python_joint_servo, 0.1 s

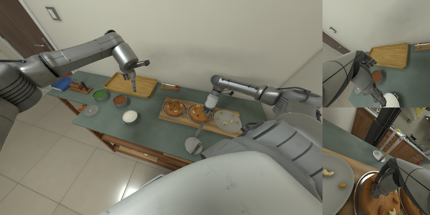R joints 5 75 -21 95 109 -89 -112, 375 -545 861, -1 -1 -100, -47 88 0, 0, tips 18 40 122, 19 63 123, 7 48 68, -12 47 60. L joints 90 20 -71 76 -125 81 -104, 663 -121 1090, 0 0 -100, -100 0 0, 104, tips 9 10 133, 25 -112 135, 7 -113 135, -11 -113 131. Torso joints 810. Base. Camera 123 -38 1503, 56 -29 -78, -46 -89 0
right.servo_j([0.080, 1.317, -0.358, 1.650, 1.896, -1.545, -1.948])
right.gripper.move(0.000)
right.move_thumb(0.018, 0.040, 0.122)
right.move_index(0.019, 0.063, 0.123)
right.move_middle(0.007, 0.048, 0.068)
right.move_ring(-0.012, 0.047, 0.060)
left.servo_j([1.568, 0.352, -1.244, 1.330, -2.189, 1.420, -1.823])
left.gripper.move(0.104)
left.move_thumb(0.009, 0.010, 0.133)
left.move_index(0.025, -0.112, 0.135)
left.move_middle(0.007, -0.113, 0.135)
left.move_ring(-0.011, -0.113, 0.131)
torso.move(0.810)
base.move(0.000, 0.000, 0.000)

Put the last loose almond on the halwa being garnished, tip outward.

right.servo_j([0.066, 1.303, -0.353, 1.642, 1.893, -1.513, -1.930])
right.move_thumb(0.018, 0.044, 0.121)
right.move_index(0.019, 0.059, 0.122)
